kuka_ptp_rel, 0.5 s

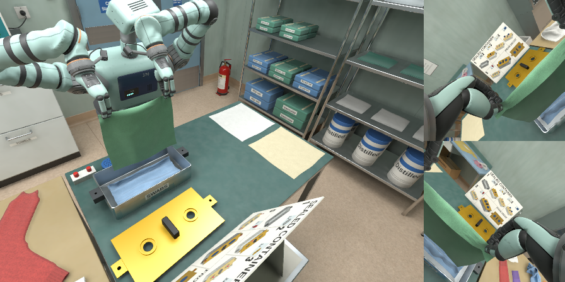R joints 141 95 -90 122 -112 97 -153, 453 -249 1145, 1 1 -100, 100 0 1, 0, tips 13 32 104, 17 44 105, 4 44 105. L joints 151 40 -93 98 130 -95 116, 453 -52 1146, 0 1 -100, -100 0 0, 0, tips 12 -34 103, 18 -45 105, 4 -45 103. Torso joints 170. Base. Camera 1041 -382 1517, -55 52 -65, 65 76 6

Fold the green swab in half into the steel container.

R: PTP_REL {A1 -0.89, A2 6.81, A3 0.20, A4 0.51, A5 0.18, A6 0.53, A7 -6.64}
L: PTP_REL {A1 1.27, A2 -6.71, A3 0.23, A4 -5.37, A5 1.42, A6 -0.26, A7 1.52}
